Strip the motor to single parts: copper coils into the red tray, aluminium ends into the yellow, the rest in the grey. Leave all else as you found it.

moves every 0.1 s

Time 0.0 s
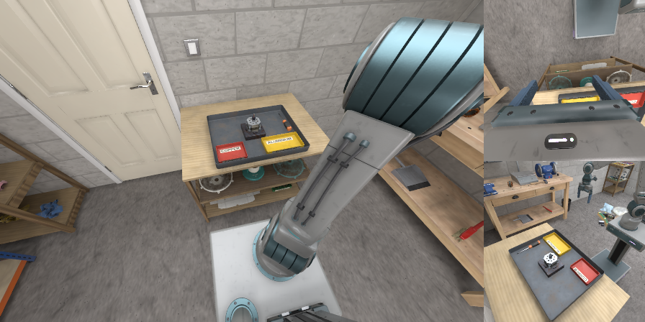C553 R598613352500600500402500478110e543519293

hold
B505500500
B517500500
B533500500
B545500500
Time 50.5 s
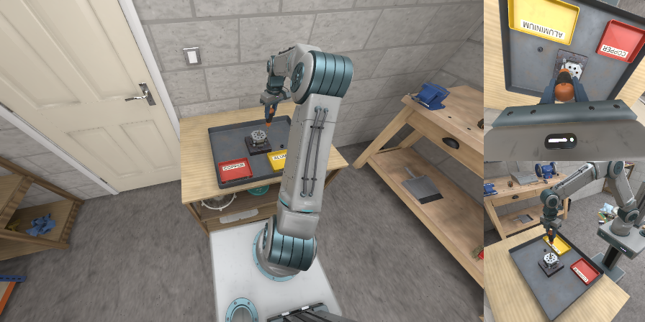C553 R533623418500600500424500435031e539539335

R500505499500443502500
R500505499500443502500
R499505499500443501500
R499505500500443501500
R500504500499448501500
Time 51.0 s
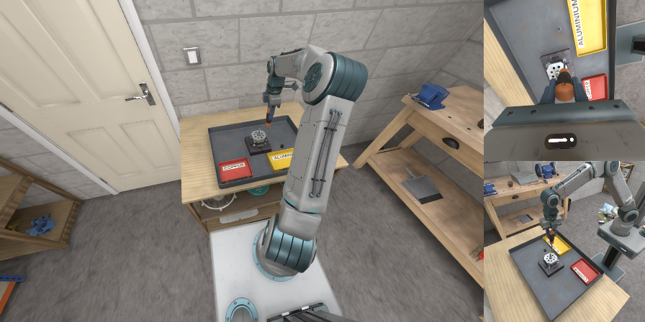C553 R533623418500600500518500402031e546540334

R500498500499474501500
R500491499499505501500
R499486499500531500500
R499487500500548499500
R497492500499555499500
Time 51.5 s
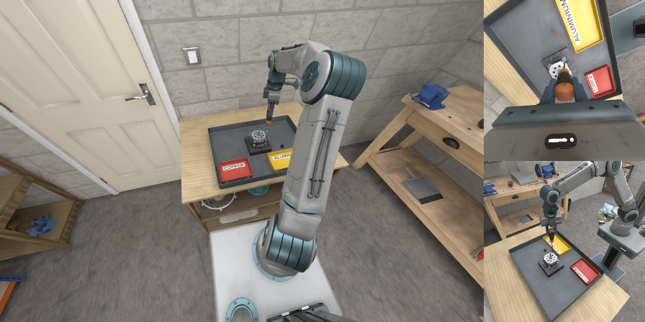C553 R533619417499600500490500401031e545539333

R495495500499557500500e488497499
R491497498500557500500e488496498
R488499497500557500500
R485500497499556499500
R483499497499556499500
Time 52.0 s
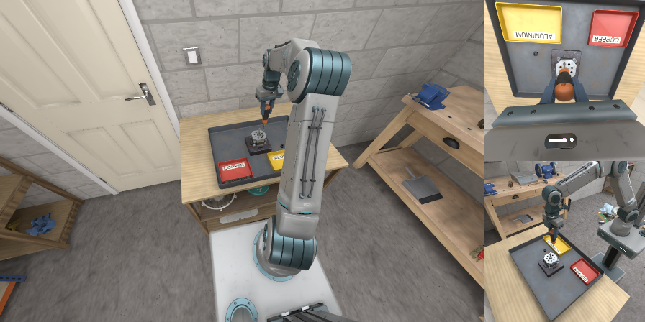C553 R527618416499600499408499461031e536537332

R483499496500557500500
R483499495500557500500
R485499496499557500500
R487500497499557500500
R490501498500557500500
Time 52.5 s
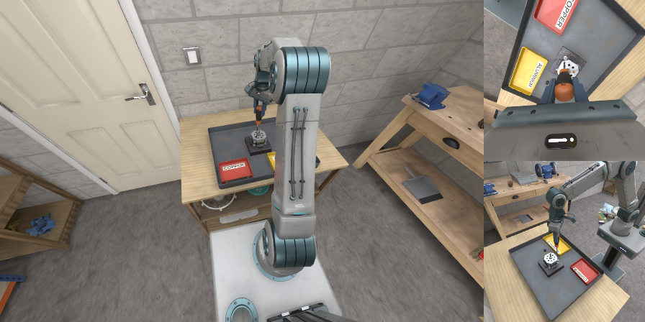C553 R519618414499600499422500563031e526535330

R493501498500557499500
R496502498499557499500
R498505499499557500500
R499507499500556500500
R500508499500554500500
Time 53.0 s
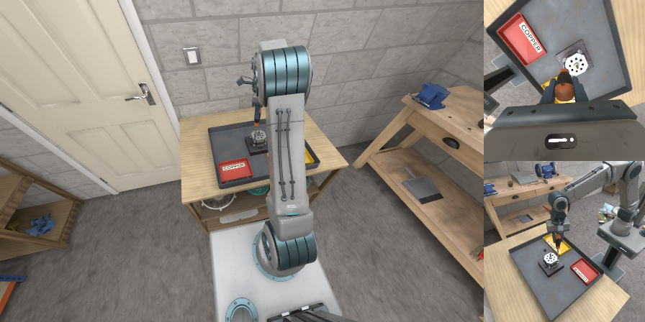C553 R516620413499600499528501596031e518535330

R500507500500544499500
R500506500500531499500
R500508500500516500500
R500510499
R501507500500501500500
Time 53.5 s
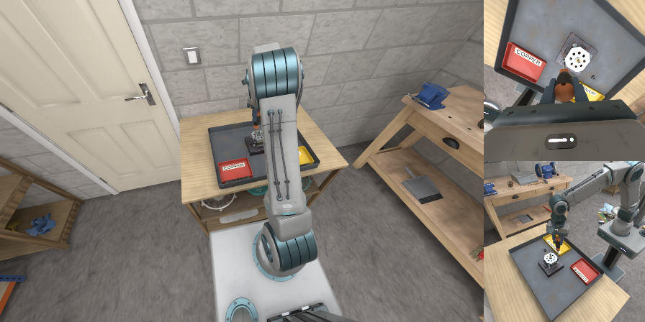C553 R517624413499600500563501578031e514536331

R500504500
hold
hold
R500504500500475500500
R500504500500450500500e515499502
R500504500500441500500
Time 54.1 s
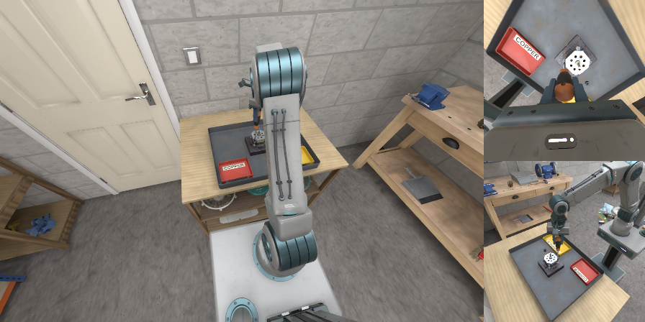C553 R517624414500600500532500595031e517536331

R500505500500441501500
R500505501500441501500
R500504501500440500500
R500504500500440500500
R500504500500440501500
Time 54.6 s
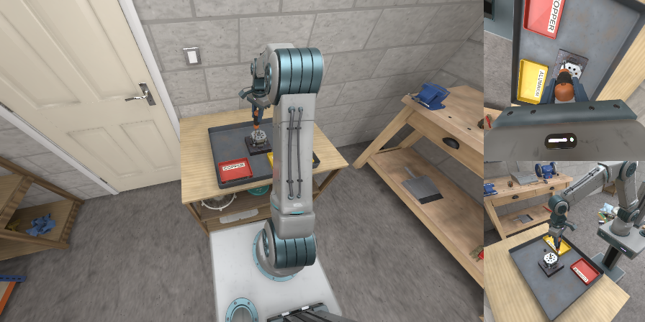C553 R516624414500600500430500572031e525536332

R500504500500440501500
R499504500500440501500
R499504500500440500500
R499504500500440501500
R500504500500440501500
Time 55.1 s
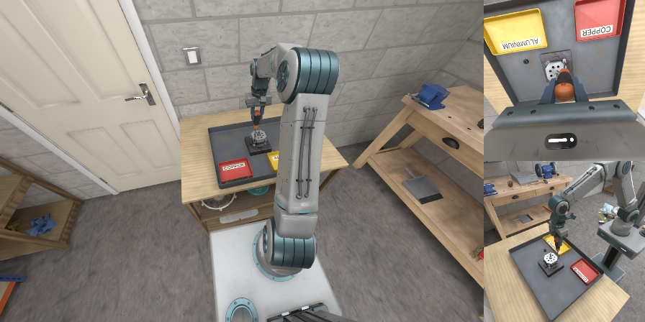C553 R517624414500600500405500469031e532536333

R500504500500440501500e518504503
R499504500500440501500e519505504
R500504500500440501500
R500504499500441501500
R499504499500441501500
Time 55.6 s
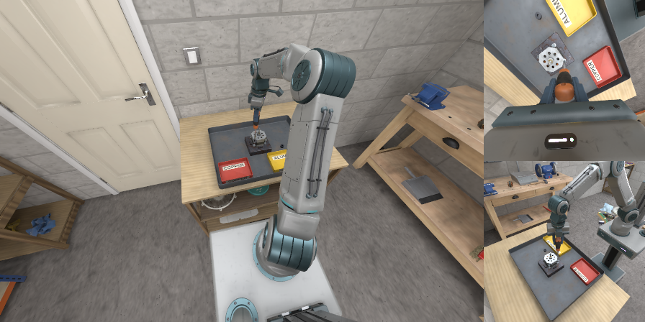C553 R516624414500600500485500401031e540538333

R499504500500440501500
R500504500499440501500
R500504500499440501500
R500503499500445501500
R500497499500472501500
